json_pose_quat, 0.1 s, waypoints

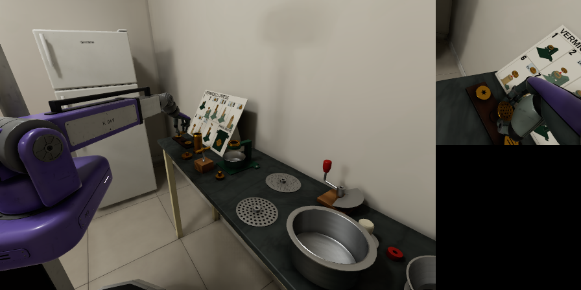R 391 635 67, 0 0 -100, 68 74 0, 34, tips 15 22 122, 24 70 123, 6 71 122, -8 28 65, -17 31 57. Base. Camera 395 -457 447, 17 90 -40, 98 -20 -3
{"arm": {"position": [0.391, 0.635, 0.067], "rotation": [0.003, 0.362, 0.932, 0.000], "gripper": 0.034, "thumb": [0.015, 0.022, 0.122], "index": [0.024, 0.070, 0.123], "middle": [0.006, 0.071, 0.122], "ring": [-0.008, 0.028, 0.065], "little": [-0.017, 0.031, 0.057]}, "base": [0.000, 0.000, 0.000]}

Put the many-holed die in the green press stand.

{"arm": {"position": [0.391, 0.635, 0.102], "rotation": [0.000, 0.365, 0.931, 0.002], "gripper": 0.019, "thumb": [0.016, 0.032, 0.120], "index": [0.023, 0.064, 0.122], "middle": [0.006, 0.067, 0.121], "ring": [-0.008, 0.028, 0.063], "little": [-0.016, 0.031, 0.057]}}
